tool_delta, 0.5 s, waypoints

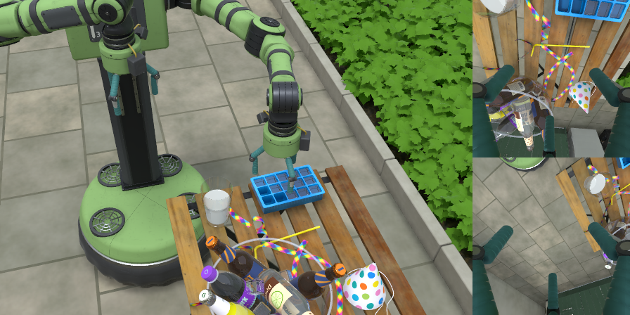R -225 732 897, 0 100 0, 97 0 26, 102. L 117 911 831, 3 100 -6, 62 3 78, 102. Camera 1862, 1 72 70, 100 -2 0

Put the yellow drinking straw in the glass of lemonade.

R500500570500500500501 L503502570
